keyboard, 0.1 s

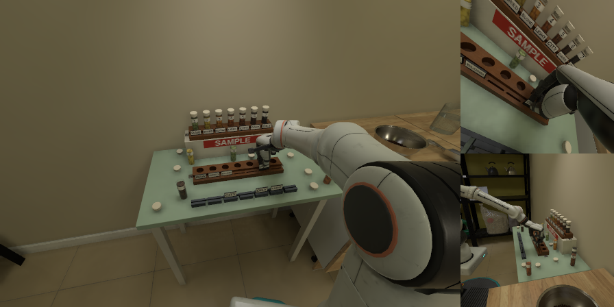R 157 548 620, 10 99 8, -18 -6 98, 0, tips 22 57 177, 34 76 178, 9 77 178, -15 61 79, -31 59 72. Base. Head 7 38. Camera 614, 0 62 78, 100 0 0

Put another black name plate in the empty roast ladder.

> f2 j1
